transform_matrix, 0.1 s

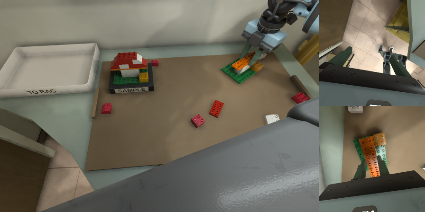R 501 -488 69, 1 1 -100, -97 -26 -1, 31. L 332 374 137, 0 0 -100, 0 -100 0, 110. Base. Head -20 58. Camera 193 -23 454, 50 -18 -85, -34 -94 0
right matrix: 0.262 -0.965 0.010 0.501 -0.965 -0.262 0.007 -0.488 -0.004 -0.012 -1.000 0.069; gripper: 0.031
left matrix: 1.000 0.001 -0.002 0.332 0.001 -1.000 0.000 0.374 -0.002 0.000 -1.000 0.137; gripper: 0.110
base: 0.000 0.000 0.000
head: -0.349 1.013

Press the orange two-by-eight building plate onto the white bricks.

right matrix: 0.262 -0.965 0.010 0.501 -0.965 -0.262 0.007 -0.488 -0.004 -0.011 -1.000 0.067; gripper: 0.000
left matrix: 1.000 0.001 -0.003 0.332 0.001 -1.000 0.000 0.374 -0.003 0.000 -1.000 0.137
